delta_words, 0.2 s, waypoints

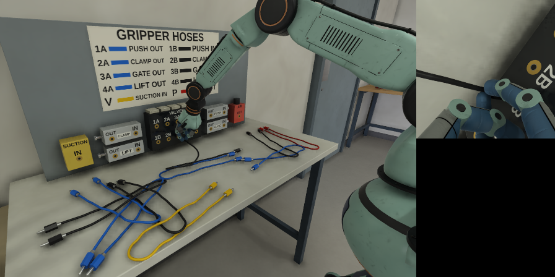R -105 352 877, -29 89 35, -57 -45 69, 14, tips 0 28 101, 8 2 147, -8 2 147. Base. Camera 413, 0 37 93, 100 1 0

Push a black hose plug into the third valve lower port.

R left 5 up 1 away 5 tipaway 0 open 4t500500501i480496488m519497489
